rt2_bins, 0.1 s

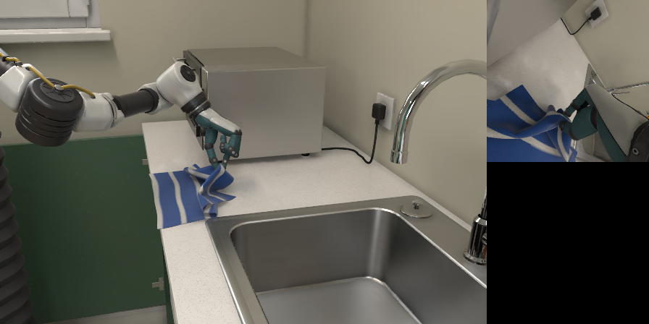R 361 -618 975, -25 -17 -95, 64 -77 -3, 0, tips 14 29 124, 18 43 123, 6 45 63, -10 43 56, -22 42 51. Camera -503 -1185 1377, 80 48 -35, 51 -86 0

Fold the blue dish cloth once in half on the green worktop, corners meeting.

0 129 128 128 128 128 128 255 128 128 128 128 128 128 128 128 128 128 128 128 128 128 128
